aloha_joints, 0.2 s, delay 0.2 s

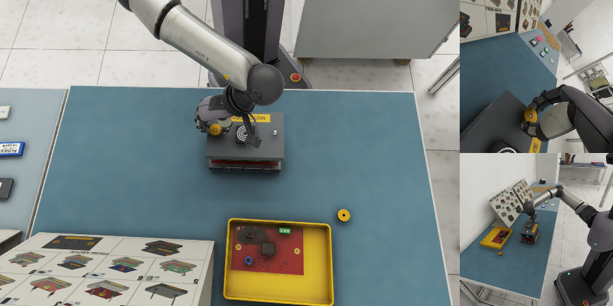R joints 136 63 40 100 -88 -114 154, 407 -379 125, 1 0 -100, -63 -78 0, 20, tips 13 21 104, 19 55 105, 5 53 105, -8 36 47. Torso joints 621. Base. Camera 711 -471 775, -34 13 -93, 47 88 -5
[2.374, 1.097, 0.704, 1.739, -1.538, -1.986, 2.681, 0.25, 0.013, 0.021, 0.104, 0.019, 0.055, 0.105, 0.005, 0.053, 0.105, -0.008, 0.036, 0.047, 0.621, 0.000, 0.000, 0.000]

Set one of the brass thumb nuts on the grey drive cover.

[2.727, 1.337, 0.471, 2.084, -1.949, -1.788, 1.984, 0.38, 0.013, 0.016, 0.105, 0.019, 0.061, 0.105, 0.005, 0.061, 0.105, -0.008, 0.035, 0.048, 0.620, 0.000, 0.000, 0.000]
